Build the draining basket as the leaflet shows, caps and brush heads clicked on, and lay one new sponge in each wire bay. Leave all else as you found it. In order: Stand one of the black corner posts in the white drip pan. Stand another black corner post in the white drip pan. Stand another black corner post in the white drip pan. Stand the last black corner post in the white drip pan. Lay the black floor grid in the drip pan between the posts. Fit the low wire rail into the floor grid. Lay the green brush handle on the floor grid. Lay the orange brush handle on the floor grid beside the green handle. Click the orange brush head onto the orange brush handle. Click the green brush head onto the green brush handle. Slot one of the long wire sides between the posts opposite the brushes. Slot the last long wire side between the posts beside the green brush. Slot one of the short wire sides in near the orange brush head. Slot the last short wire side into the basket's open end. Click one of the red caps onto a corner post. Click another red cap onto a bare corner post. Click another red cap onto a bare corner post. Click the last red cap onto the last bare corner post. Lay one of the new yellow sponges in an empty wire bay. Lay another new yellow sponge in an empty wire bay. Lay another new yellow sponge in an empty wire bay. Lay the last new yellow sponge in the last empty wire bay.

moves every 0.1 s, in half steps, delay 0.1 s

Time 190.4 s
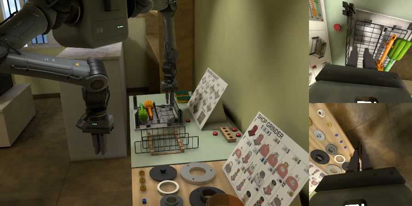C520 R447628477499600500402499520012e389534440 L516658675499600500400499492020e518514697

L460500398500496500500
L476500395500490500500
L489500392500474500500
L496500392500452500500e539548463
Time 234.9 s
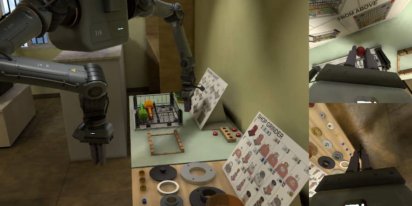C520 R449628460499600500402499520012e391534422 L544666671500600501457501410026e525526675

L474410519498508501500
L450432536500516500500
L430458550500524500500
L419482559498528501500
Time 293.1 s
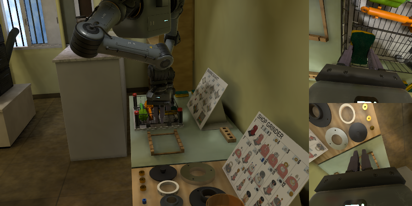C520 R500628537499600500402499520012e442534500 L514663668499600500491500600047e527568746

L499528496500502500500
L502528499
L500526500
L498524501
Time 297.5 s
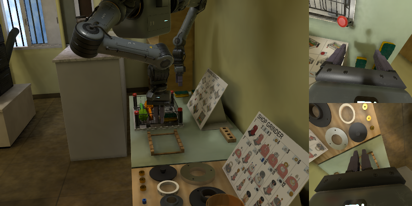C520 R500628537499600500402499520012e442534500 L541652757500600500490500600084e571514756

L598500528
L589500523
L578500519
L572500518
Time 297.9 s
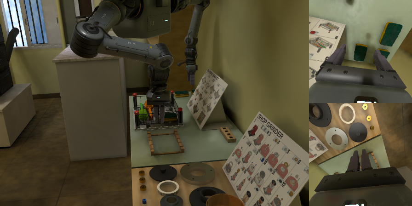C520 R500628537499600500402499520012e442534500 L562652763500600500490500600084e577509753

L569502518
L566512518
L560524516
L536542509
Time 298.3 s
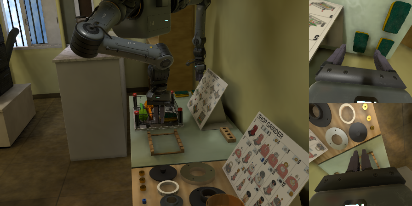C520 R500628537500600500402500520012e442534500 L577654768500600500490500600084e577509753

L513554503
L500550500
L500536500
L502528499
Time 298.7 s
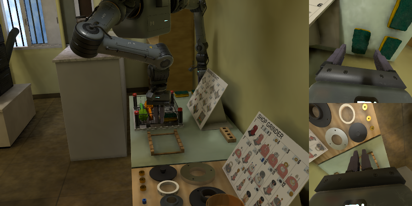C520 R499628537499600500402499520012e442534500 L580664768500600500490500600084e570519757

L500526500
L498516501
L500504500
hold
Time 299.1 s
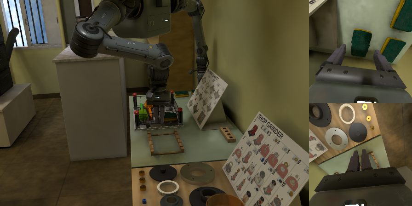C520 R500628537499600500402499520012e442534500 L580668768500600500490500600084e566525758

hold
hold
hold
L502516499500494500500
L502534499500492500500
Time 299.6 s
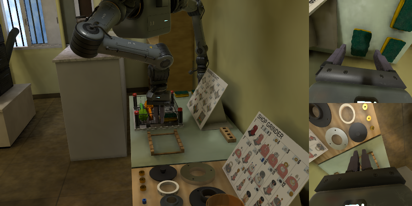C520 R500628537499600500402499520012e442534500 L580669769500600500490500599084e566524758

L502544499500494500500
L501544502
L500538500
L500528500
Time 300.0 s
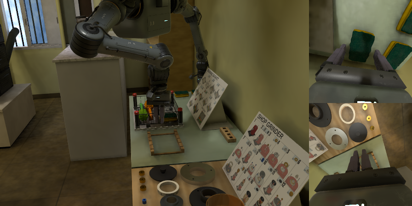C520 R500628537499600500402499520012e442534500 L581678768500600500486500599084e561535758

L500514500
hold
hold
L500500500500500500462
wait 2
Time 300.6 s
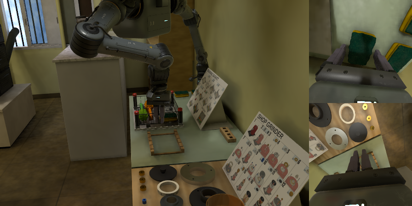C520 R500628537499600500402499520012e442534500 L581681768500600500486500599084e559539757

hold
hold
hold
hold
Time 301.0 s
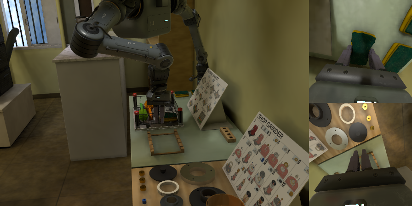C520 R500628537499600500402499520012e442534500 L581681768500600500486500599047e559539757

hold
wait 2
L500482500
L500462500
L503440503
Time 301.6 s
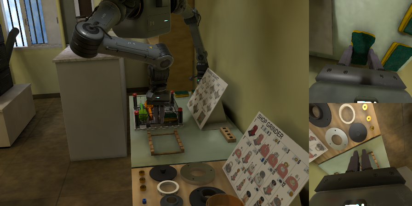C520 R499628537499600500402499520012e442534500 L580678768500600500486500599047e560537758

L503422500
L502406499
L495398497
Re500500500 L476400493e562402459
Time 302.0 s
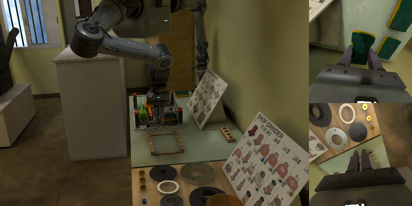C520 R500628537499600500402499520012e442534500 L581659768500600500486500599047e571518757

L453412487500502500500
L425442481
L404472475
L393490471498502501500
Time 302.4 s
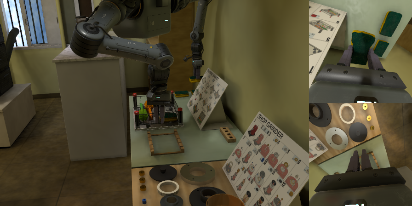C520 R500628537500600500402500520012e442534500 L568643765500600501487499599047e581501749

L394498468
L397502463500502500500
L401502452
L408502441500502500500
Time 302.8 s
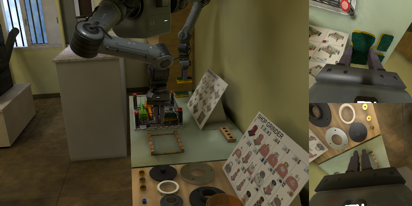C520 R500628537499600500402499520012e442534500 L545642757500600500488500599047e578504751

L414500436500504500500
L417500428
L421500423
L422502421500502500500
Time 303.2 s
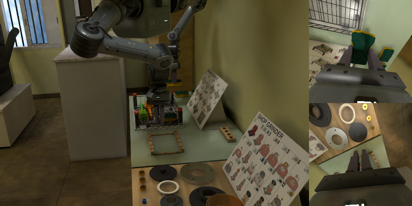C520 R500628537499600500402499520012e442534500 L526642742500600500490500599047e572512756

L426506426
L437528436500502500500
L451554450
L474566472
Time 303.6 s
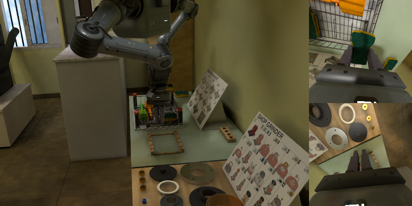C520 R500628537499600500402499520012e442534500 L511647726500600501491499600047e559525762

L492562491
L503548500
L501532502e484514500
L498526501e486510501
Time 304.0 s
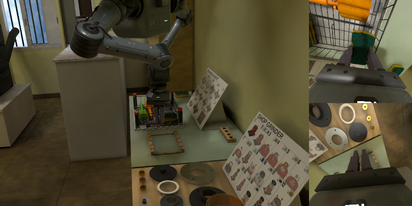C520 R500628537499600500402499520012e442534500 L509659724500600501491499600047e550536762

L498522501
L502514499
hold
hold
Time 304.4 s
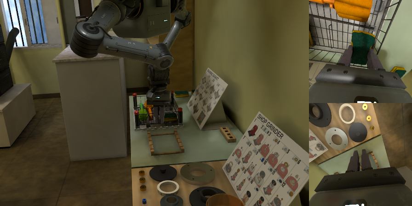C520 R500628537499600500402499520012e442534500 L509663724500600501491499600047e547538762

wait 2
L500512503
L498524504
L500528503498500501500
L501530502
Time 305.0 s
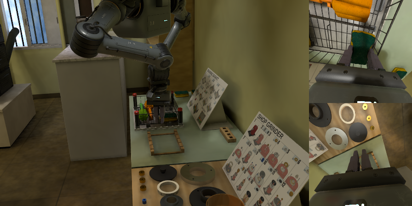C520 R500628537499600500402499520012e442534500 L508666725500600501491499600047e546540762

L501528502
L499524498
L499520496
L502518496
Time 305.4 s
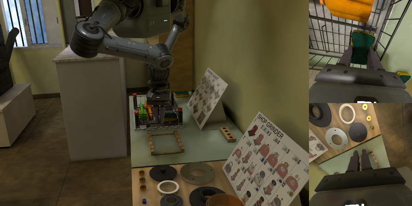C520 R500628537499600500402499520012e442534500 L509672725500600500491500600047e544543761

L500510497
hold
hold
L500500500500500500529
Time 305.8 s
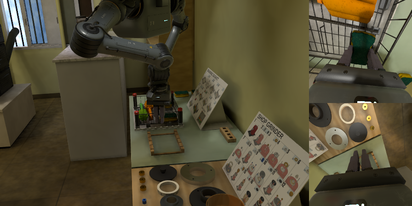C520 R500628537499600500402499520012e442534500 L509674724500600500491500600047e543545760

hold
hold
hold
hold
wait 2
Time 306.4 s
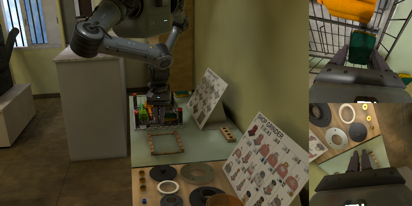C520 R500628537499600500402499520012e442534500 L509674724500600500491500600076e543545760

hold
L500498500
L500486500
L500470500500500500508
L500460500
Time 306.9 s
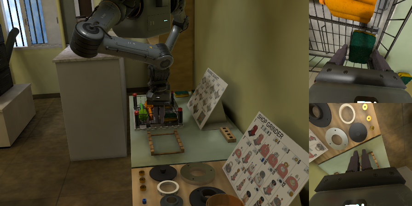C520 R500628537499600500402499520012e442534500 L509671724500600500491500600076e544543761

L500454503
L500452500
L501450502
L504444507
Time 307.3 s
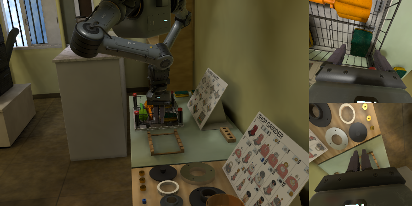C520 R500628537499600500402499520012e442534500 L509662724499600500491500600084e547538762

L508442519
L525462549
L541486578
L548498590
